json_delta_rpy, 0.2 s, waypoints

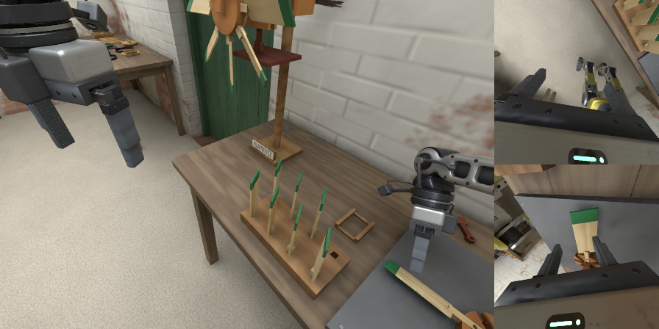R 458 -229 88, -57 -6 -82, 76 -40 -51, 58. L 278 294 376, 0 0 -100, 0 -100 0, 110. Base. Camera 121 29 539, 73 26 -63, 34 -94 0

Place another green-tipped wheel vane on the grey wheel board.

{"right": {"position": {"x": -12.5, "y": 21.6, "z": 10.0}, "rotation": {"roll": 13.7, "pitch": -2.4, "yaw": -1.3}, "grip": 0.58}, "left": {"position": {"x": -0.1, "y": -0.2, "z": 0.2}}}
